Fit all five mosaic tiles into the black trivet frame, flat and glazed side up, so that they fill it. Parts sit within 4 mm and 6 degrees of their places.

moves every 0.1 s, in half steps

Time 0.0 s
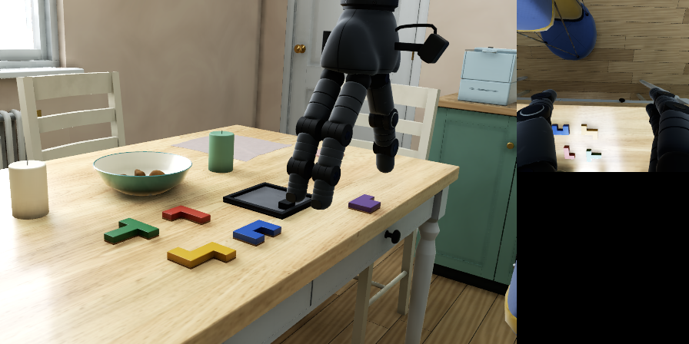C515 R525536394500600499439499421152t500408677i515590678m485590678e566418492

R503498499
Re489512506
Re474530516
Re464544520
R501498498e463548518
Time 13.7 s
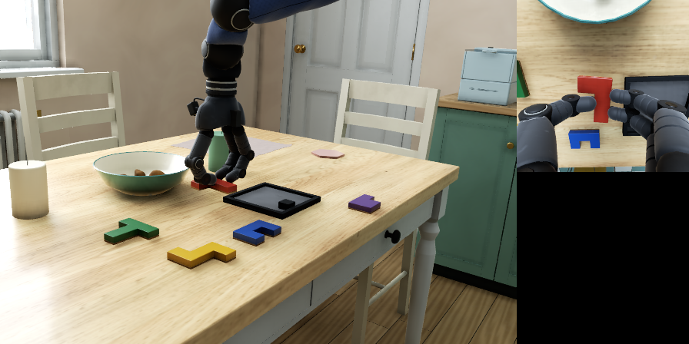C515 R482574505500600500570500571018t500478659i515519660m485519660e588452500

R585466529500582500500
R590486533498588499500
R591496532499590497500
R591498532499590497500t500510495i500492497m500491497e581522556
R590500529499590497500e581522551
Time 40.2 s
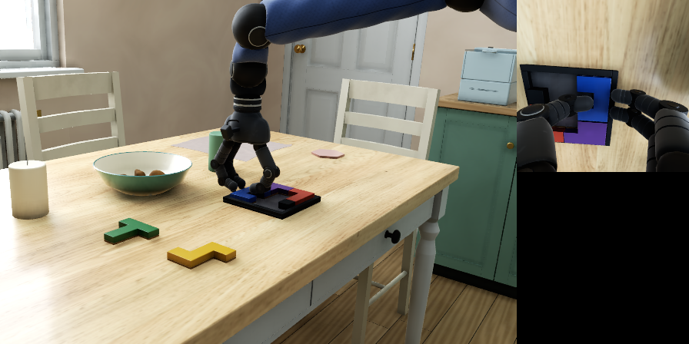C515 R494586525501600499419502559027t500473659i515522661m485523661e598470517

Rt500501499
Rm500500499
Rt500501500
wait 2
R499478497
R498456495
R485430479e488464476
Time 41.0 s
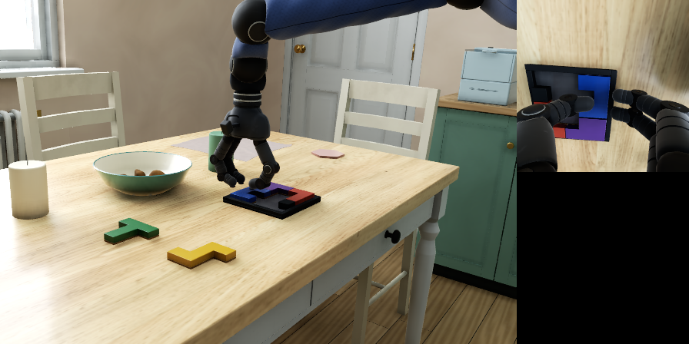C515 R494584525501600499419502559026t500475659i515524661m485523660e598468516

R471422460t500499500i500501499m500502500e472456461
R450436437e450450441
R437462421m500501500e436468438
R428484411502500501500t500499500i500501500e428492442
R427494409e429510446
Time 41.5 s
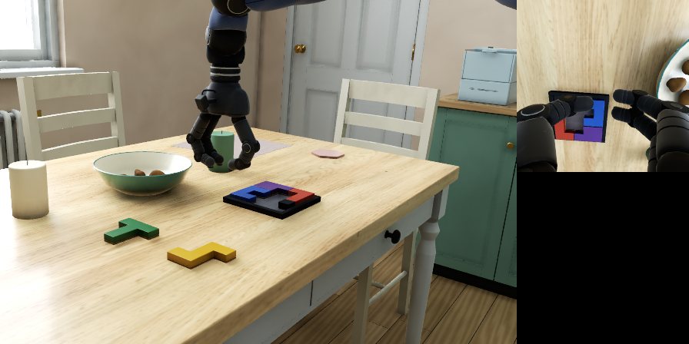C515 R480570509501600499419501559028t500474659i515524660m485525660e587458503

R428498409e429516446
R428498409e427516441
R428498411
R427500409
R427500409
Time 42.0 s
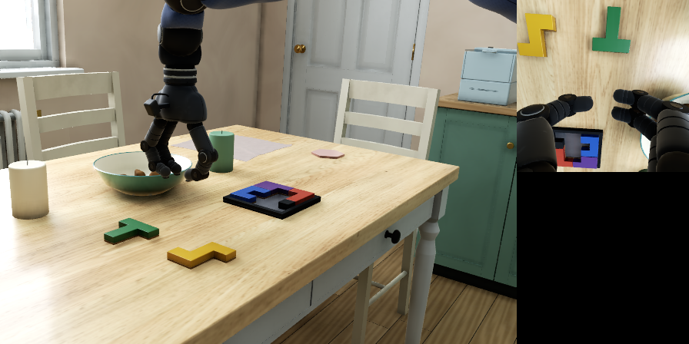C515 R463570489501600499419501559029t500474659i515525660m485525660e569461487

R427500409502500501500e427520417
R428504409
R433512413
R447532434
R462546455
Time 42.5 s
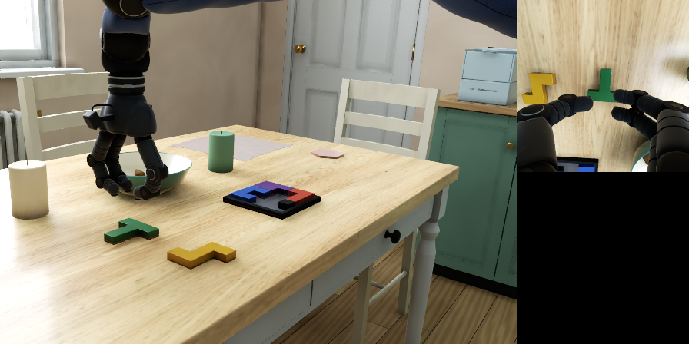C515 R443573465501600500419501559029t500474659i515525660m485525660e552468467

R482546476
R496532490
R503514499
hold
hold
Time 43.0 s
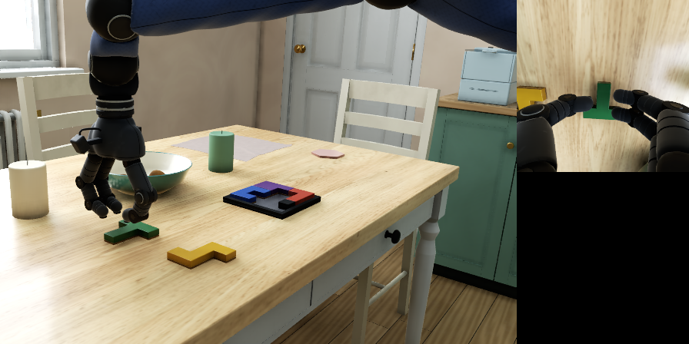C515 R441581462501600500419501559029t500474659i515525660m485525660e549473466

hold
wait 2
R503498499
R504498501
hold
hold
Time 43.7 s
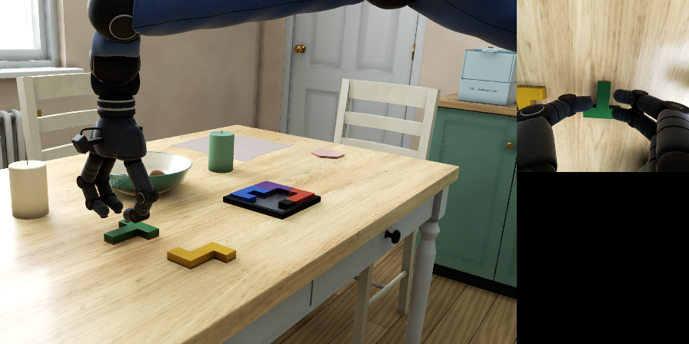C515 R441581462501600500419500559029t500474659i515525660m485525660e549473466

hold
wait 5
R500506500e497508497
R502514501e496510499
R502524501
R500528500
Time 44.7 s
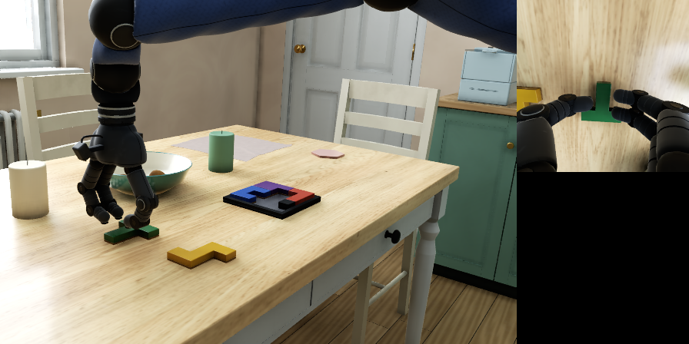C515 R441584463501600500419500559029t500474659i515525660m485525660e549474466

R501526498
R503516499
R503504499
hold
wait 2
Rt500505500i500496500m500496500
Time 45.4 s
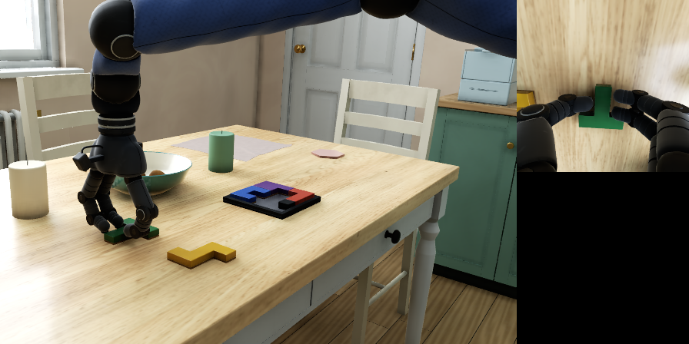C515 R441588463501600500419500559029t500474659i515525660m485525660e549477467

Ri500495500m500495500
Rt500505500i500495500m500495500
Rt500503500i500495500m500495500
Rt500498500i500495500m500495500
Rt500499499i500499499m500499499
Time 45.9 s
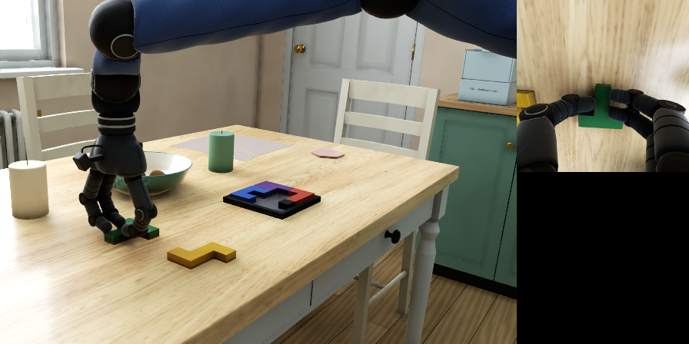C515 R441588463501600500419500559019t500478659i515519660m485519660e549477467

Rt500504497i500497498m500497498
Rt500509495i500496497m500496497
Rt500510495i500494497m500494497
Rt500511495i500492497m500493497
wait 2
R503478499
R506456502499496502500
R523432513499474502500
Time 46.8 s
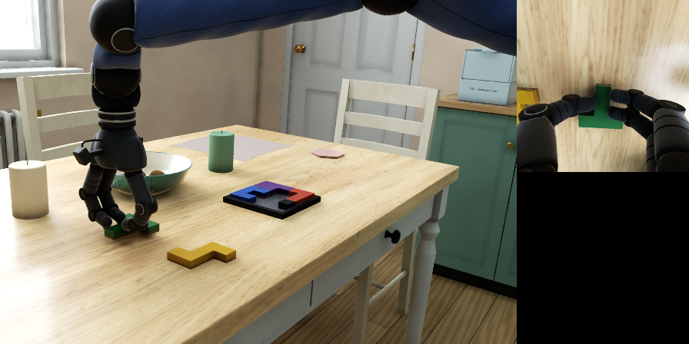C515 R441584463500600500418500558018t500478659i515519660m485519660e550475468

R543426528500450500500e539430520
R560442543500428500500e552424531
R570470551500414500500e559434541
R575490555500408500500e560446545
R575496555501408498500e559450541
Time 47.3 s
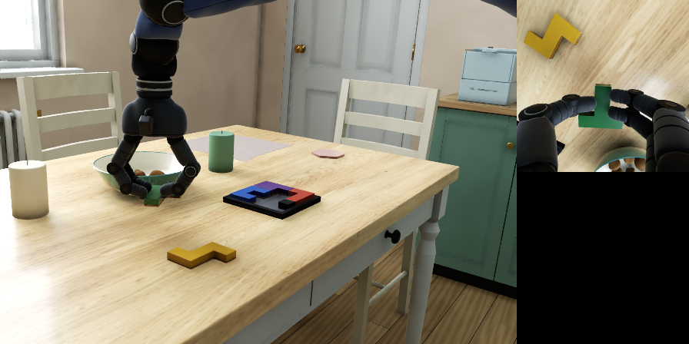C515 R454573472499600500400499506018t500478659i515519660m485519660e564456477

R576496554501408498500e556450533
R576496554500408500500e555450528
R574496553500408500500e556450522
R574496553500408500500e552454516
R574496551501408498500e549456511
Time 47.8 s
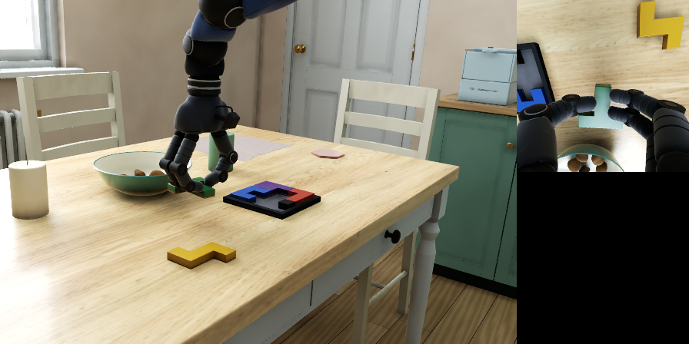C515 R473573486499600500429499430018t500478659i515519660m485519660e580441484

R574496553501408498500e546456508
R572496552500408500500e544456502
R574496553500408500500e543458500
R574496551500408500500e540462497
R573496550500408500500e539468500
